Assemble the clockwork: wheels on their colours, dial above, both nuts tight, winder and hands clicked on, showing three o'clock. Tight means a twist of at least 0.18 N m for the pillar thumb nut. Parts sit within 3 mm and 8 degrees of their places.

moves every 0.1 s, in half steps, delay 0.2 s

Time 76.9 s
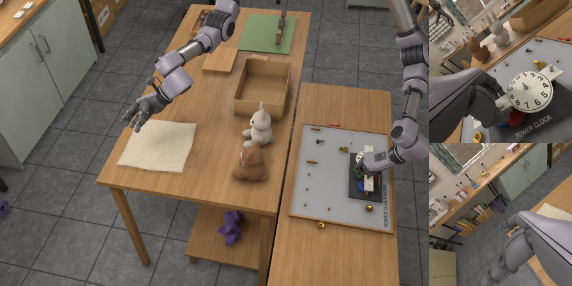C548 R411738486447549431444540572096t515488623i526605624m505606625r484606622l460602603e485704574 L619807485500600505598501478029t515474624i523430625m505430625r488457556l472460551e655722544

Lt500504500i500498500m500498500r500502508l500501504
Lm500501500l500501504
Lt500499500i500501500r500500504l500501504
Ll500501503
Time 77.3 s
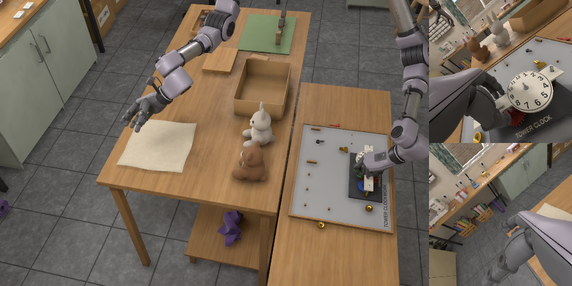C548 R411738486447549431444540572096t515488623i526605624m505606625r484606622l460602603e485704574 L619807485500600505598501478042t515482624i523425626m505424625r489460563l473461555e655722544

hold
hold
L500488500
L501478498498500499500
L501474496493492499500
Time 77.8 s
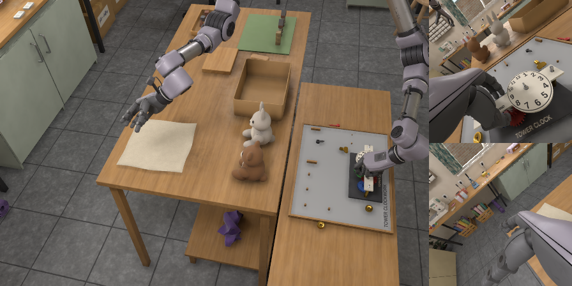C548 R411738486447549431444540572096t515488623i526605624m505606625r484606622l460602603e485704574 L619807485500600505598501478040t515481624i523426625m505425625r489460566l473462559e656722544

L499472489484482500500
L499476480476472503500
L496482470470464504500
L493488465468458507500
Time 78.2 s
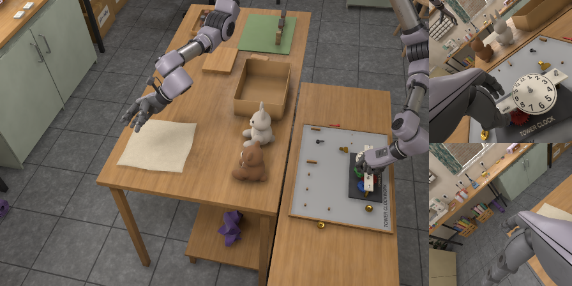C548 R411738486447549431444540572096t515488623i526605624m505606625r484606622l460602603e485704574 L619801482501600497599499487040t515481624i523426625m505425625r489460566l473462559e664718549

L493492465468456509500
L494496461471454512500
L496498459474454515500
L494500455484456515500
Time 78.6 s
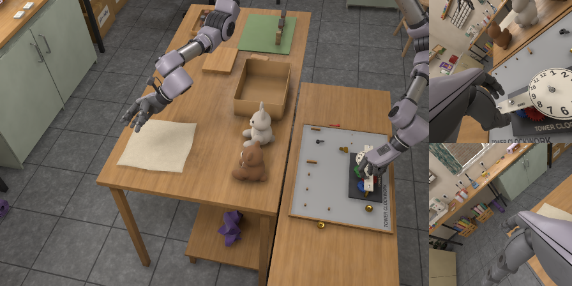C548 R411738486447549431444540572096t515488623i526605624m505606625r484606622l460602603e485704574 L618798475500597477599503513040t515481624i523426625m505425625r489460566l473462559e669717555

L494502458493458515500
L494502458498464511500
L495504466499472510500
L498506475499480507500
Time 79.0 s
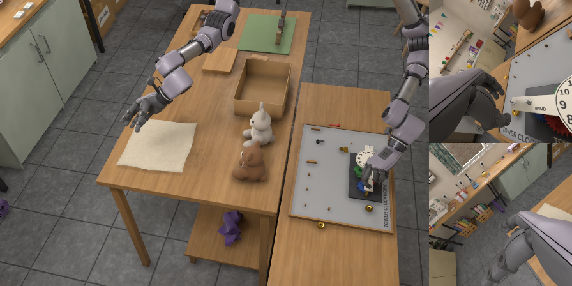C548 R411738486447549431444540572096t515488623i526605624m505606625r484606622l460602603e485704574 L617798466500594466589516543040t515481624i523426625m505425625r489460566l473462559e665721560

L499506483499486504500
L499504492
hold
hold
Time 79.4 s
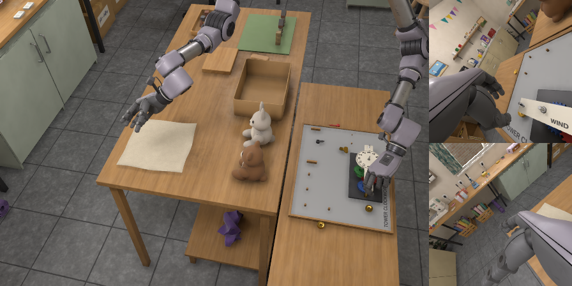C548 R411738486447549431444540572096t515488623i526605624m505606625r484606622l460602603e485704574 L616799460500594466580521557040t515481624i523426625m505425625r489460566l473462559e659725559

hold
hold
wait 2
L498522487514500499500i500501500
L497546476528500498500t501492499i500505499m500504499
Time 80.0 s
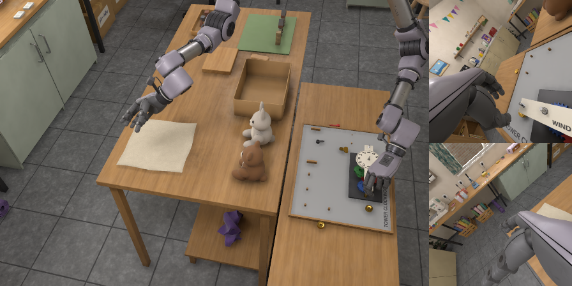C548 R411738486447549431444540572096t515488623i526605624m505606625r484606622l460602603e485704574 L616799460500594466579521557040t515481624i523426625m505425625r489460566l473462559e659725559

L495556469537500500500t500499500i500502500m500501500
L495562475540500500500t501495500i500503500m500503500
L496554486533500499500t500502501i500499501m500500501
L495542493523500498500i500499500
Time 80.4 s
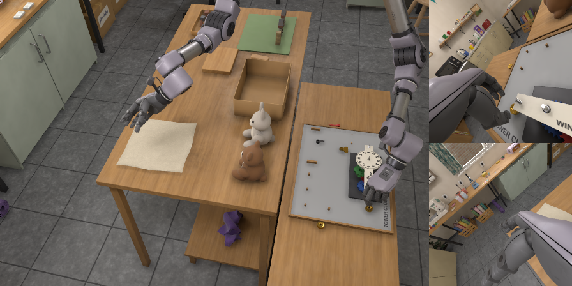C548 R411738486447549431444540572096t515488623i526605624m505606625r484606622l460602603e485704574 L616809456500599486579509560034t515477624i523429625m505427625r489460566l473462559e651726549

L501534498
L501526498503500500500
L500518500
L500510500
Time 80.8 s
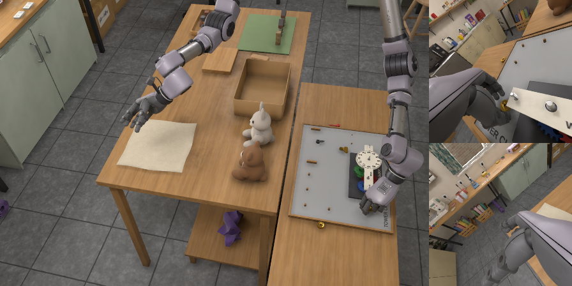C548 R411738486447549431444540572096t515488623i526605624m505606625r484606622l460602603e485704574 L615819455500600500579500561035t515478625i523428625m505428626r489460566l473462559e638725535

L500504500
hold
hold
hold
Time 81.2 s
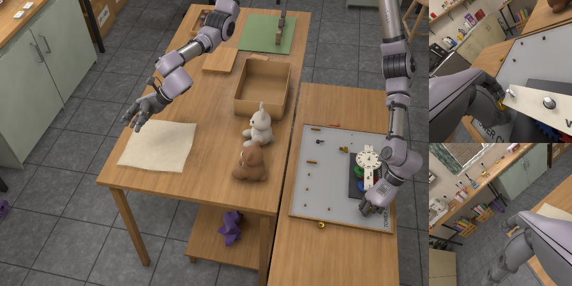C548 R411738486447549431444540572096t515488623i526605624m505606625r484606622l460602603e485704574 L615820455500600500579500561035t515478625i523428625m505428626r489460566l473462559e637725534

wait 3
Lt500496500i500503500m500504500
L500502500t500492500i499507500m500508500
Lt500490500i499510500m500510500
Lt500495500i500505500m500506500
Li500505500m500506500
Lt501493498i500503499m500503498
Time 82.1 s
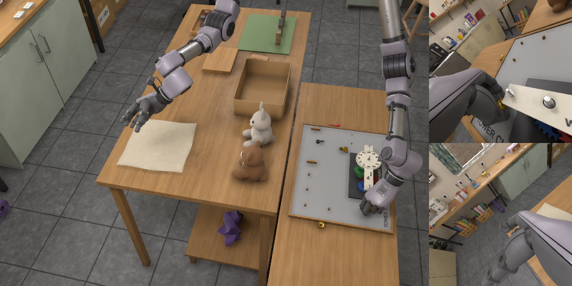C548 R411738486447549431444540572096t515488623i526605624m505606625r484606622l460602603e485704574 L615820455500600500579500561022t515472625i522434625m505435626r489460566l473462559e636725534

Lt501485496i499507498m500506497r500500497l500500498
Lt502478493i499509497m500508496
Lt502480493r500500497l500500497
Lt502479493i499511497m500510496r500500497
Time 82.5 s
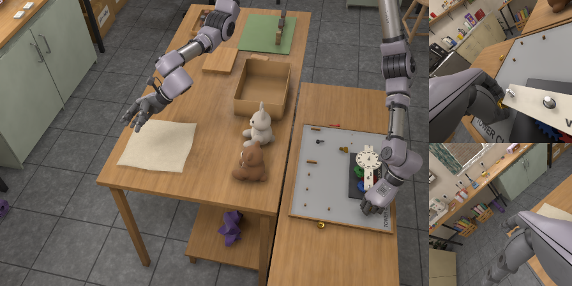C548 R411738486447549431444540572096t515488623i526605624m505606625r484606622l460602603e485704574 L615820455500600500579500561018t515470625i522436625m505437625r489460564l473462558e636725534

Ll500500498
Lt502480494r500500497l500500498
hold
Li499511496r500499497l500499498
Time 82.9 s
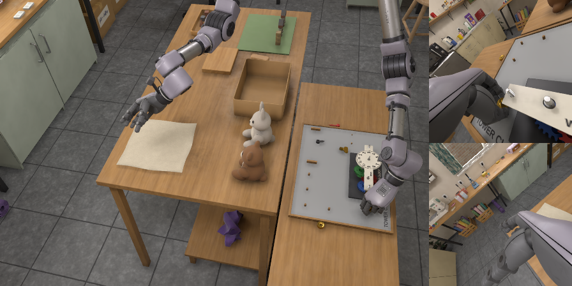C548 R411738486447549431444540572096t515488623i526605624m505606625r484606622l460602603e485704574 L615820455500600500579500561017t515469624i522436626m505437625r489460561l473462556e636725534

hold
L500494500
L500480500r500499499l500499498
L503464500500494500500
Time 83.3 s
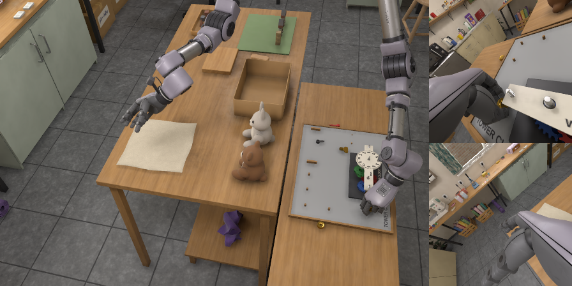C548 R411738486447549431444540572096t515488623i526605624m505606625r484606622l460602603e485704574 L615820455500600500579500561017t514470624i522437625m505438625r488459557l473461553e636725534

L503448500500484500500
L500440506500474500500t503479493r500499499l500499499
L501434511500466500500
L501436514500462500500
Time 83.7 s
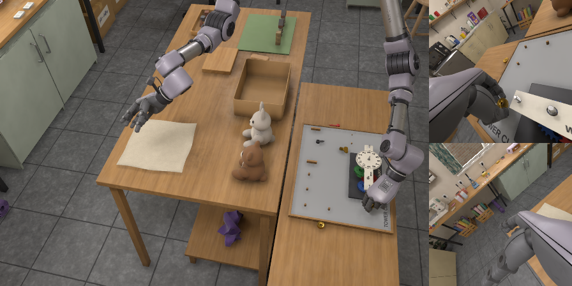C548 R411738486447549431444540572096t515488623i526605624m505606625r484606622l460602603e485704574 L616813455500600500576500565017t514470624i522437625m505438625r488458557l472460551e643726540

L503440515500460500500
L504448520500462500500
L503454524499462502500
L503460527499462502500
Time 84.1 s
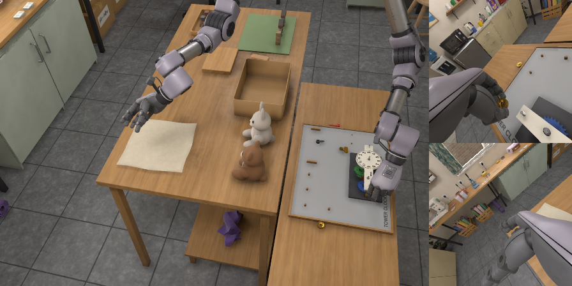C548 R411738486447549431444540572096t515488623i526605624m505606625r484606622l460602603e485704574 L616799458500600500556500583017t514470624i522437625m505438625r488457556l472460551e652727551

L504464530500462500500
L506470529500462500500
L507474532500460500500
L505478536500462500500
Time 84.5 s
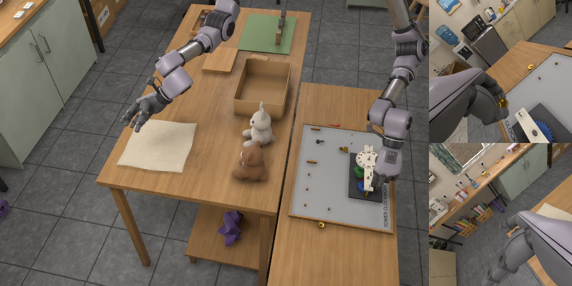C548 R411738486447549431444540572096t515488623i526605624m505606625r484606622l460602603e485704574 L616790464500600500531500595017t514470624i522437625m505438625r488457556l472460551e656727560

L507480538501462498500
L507486538503462500500
L507488538500462500500
L507492538500462500500
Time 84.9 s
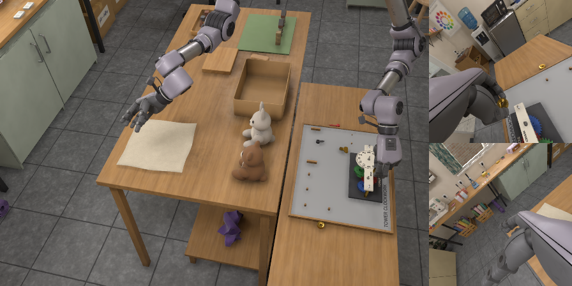C548 R411738486447549431444540572096t515488623i526605624m505606625r484606622l460602603e485704574 L618785471500600500502500600017t514470624i522437625m505438625r488457556l472460551e656728568

L507494541500462500500
L506496539500462500500
L507500541501462498500
L507502541501462498500
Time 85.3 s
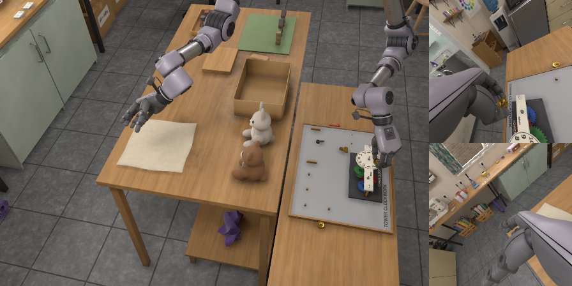C548 R411738486447549431444540572096t515488623i526605624m505606625r484606622l460602603e485704574 L620782481500600499470501595017t514470624i522437625m505438625r488457556l472460551e650731578

L507504541500464500500t504479493
L506506542500464500500
L506508542501462498500
L506510542501460498500
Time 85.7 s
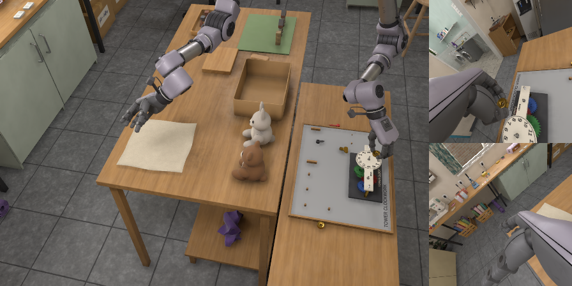C548 R411738486447549431444540572096t515488623i526605624m505606625r484606622l460602603e485704574 L621783490500600499444501583017t515470625i522437625m505438625r488457556l472460551e643733585

L509512542500462500500
L507514543500464500500
L509516545500462500500
L507520543500462500500
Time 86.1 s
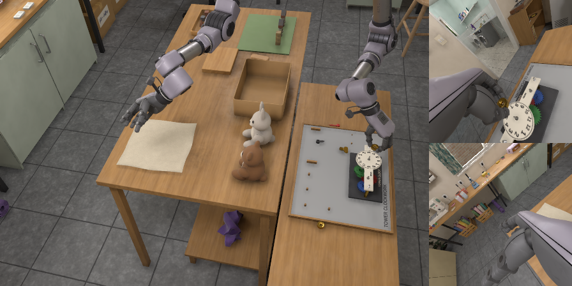C548 R411738486447549431444540572096t515488623i526605624m505606625r484606622l460602603e485704574 L622785498500600500425500566017t516470625i522437625m505438625r488457556l472460551e638734589

L508526546502462501500
L509528545501466498500
L507530541501468498500
L505530531500474500500
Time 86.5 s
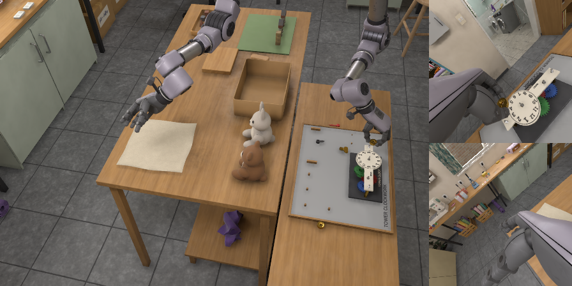C548 R411738486447549431444540572096t515488623i526605624m505606625r484606622l460602603e485704574 L624789508500600500409500542017t516470625i522437625m505438625r488457556l472460551e633734594

L503526518500482500500
L502522510502488501500
L500518503
L501514498
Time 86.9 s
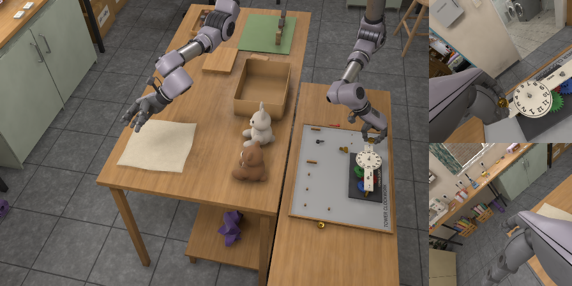C548 R411738486447549431444540572096t515488623i526605624m505606625r484606622l460602603e485704574 L625796515501600500403501524017t516470625i522437625m505438625r488457556l472460551e630734596

hold
hold
L500498500
hold
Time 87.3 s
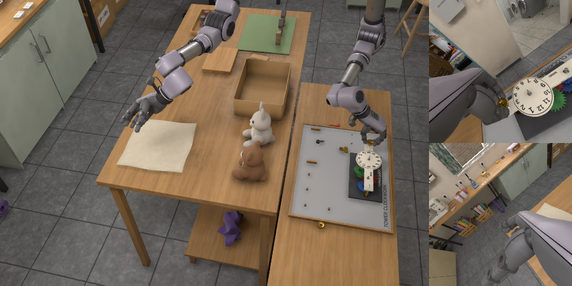C548 R411738486447549431444540572096t515488623i526605624m505606625r484606622l460602603e485704574 L625799515500600500402500521017t516470625i522437625m505438625r488457556l472460551e630734595

hold
Lt501479493m500509497
hold
hold
L500502500
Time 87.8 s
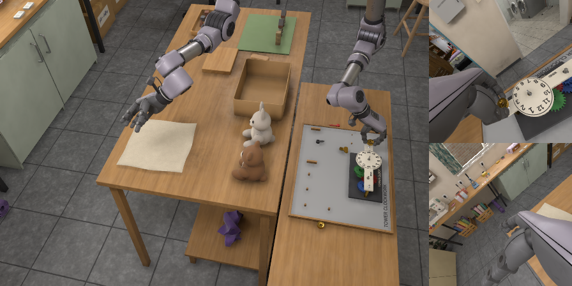C548 R411738486447549431444540572096t515488623i526605624m505606625r484606622l460602603e485704574 L625798515500600500402500521017t515470624i522437625m505438626r488457556l472460551e630734595

L500506500
L500508500
L500510500
L500510500
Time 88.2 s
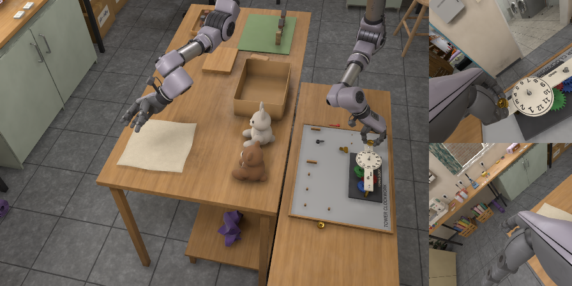C548 R411738486447549431444540572096t515488623i526605624m505606625r484606622l460602603e485704574 L625800515500600500402500521017t514470624i522437625m505437626r488457556l472460551e630734595

L500512500
L500512500t504480493m500510496
L498510499
L500508500
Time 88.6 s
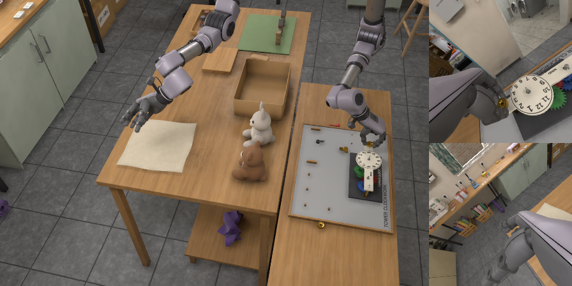C548 R411738486447549431444540572096t515488623i526605624m505606625r484606622l460602603e485704574 L625802515500600500402500522017t514470624i522437625m505437626r488457556l472460551e630735595

L500504500
L500500500
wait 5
L498500499498544496500
L498500499497588492500
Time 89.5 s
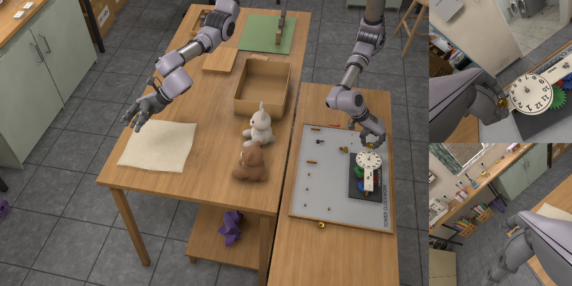C548 R411738486447549431444540572096t515488623i526605624m505606625r484606622l460602603e485704574 L625803515500600500402500522017t515470624i522437625m505438626r488457556l472460551e630735594

L499500502497606495500
L500500500497604500500
L500500500499606502500
L500500500499606502500
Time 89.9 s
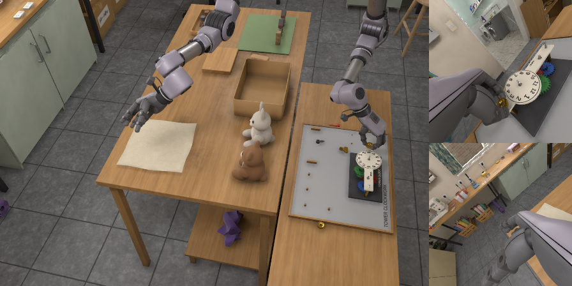C548 R411738486447549431444540572096t515488623i526605624m505606625r484606622l460602603e485704574 L625803515504600498425504566017t515470624i522437625m505438626r488457556l472460551e636730604

L500500500499606502500
L500500500500604503500
L500500500502592501500
L500500500499582502500
